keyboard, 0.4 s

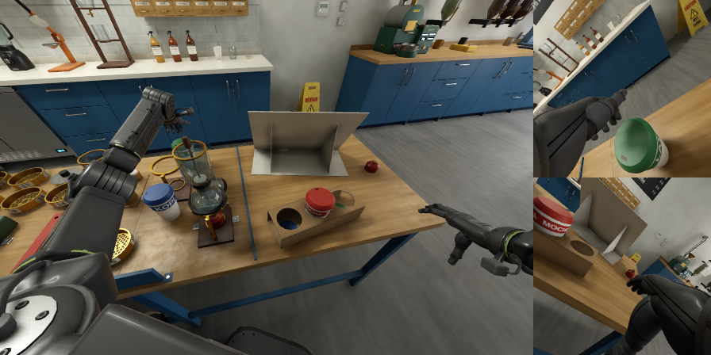R 428 420 224, -5 98 20, -3 -20 98, 81, tips 12 -24 96, 18 103 96, 3 103 97, -10 103 94, -24 99 77. L -347 382 634, 0 100 0, 39 0 -92, 0, tips 54 -80 67, 19 -68 89, 4 -71 93, -11 -66 89, -26 -58 77. Base. Head 16 44. Camera 1330, 0 70 72, 100 0 0

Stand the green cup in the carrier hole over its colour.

L> z11 thumb 16 36 18 index -1 -19 7 middle -1 -11 2 ring 0 -6 2 little 0 -3 2
